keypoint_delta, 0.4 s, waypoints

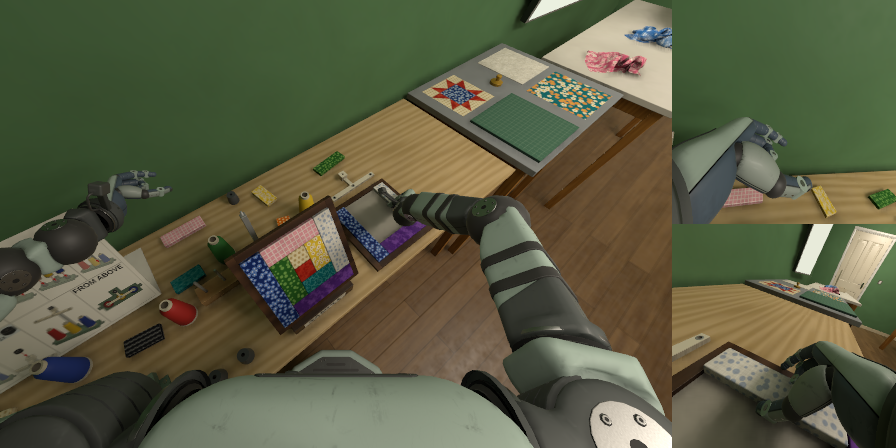R 212 724 549, -29 83 47, 79 -7 60, 34, tips 13 7 105, 13 71 106, 5 36 62, -8 34 55. L -384 429 372, 57 48 67, 76 0 -65, 33, tips 13 -8 104, 13 -71 105, 6 -36 62, -9 -33 56. Base. Head 0 58. Camera 749, 0 85 53, 100 0 0

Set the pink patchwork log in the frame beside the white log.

R505467496505500500498501495t500501500i500500500m500500501r500500500 L474552521500521481496521490t500503500i500496500m500500499r500500500 B500500499 E500499
